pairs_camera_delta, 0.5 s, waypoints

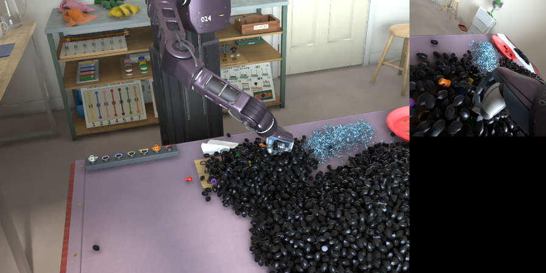R 219 52 1304, 4 84 53, 91 -25 32, 0, tips 14 31 90, 16 45 92, 5 36 58, -8 35 51, -18 33 47. Base. Camera 733, -7 -87 -49

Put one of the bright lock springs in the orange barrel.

position x=-1 y=-9 z=-5 rotation rx=+0.0 ry=-0.2 rz=-0.6 thumb thumb_x=+1 thumb_y=+2 thumb_z=-1 index index_x=+0 index_y=-3 index_z=-1 middle middle_x=+0 middle_y=+0 middle_z=+0 ring ring_x=+0 ring_y=+0 ring_z=+1 little little_x=+1 little_y=+0 little_z=+1 | base forward=+1 left=+0 turn_left=+0.0
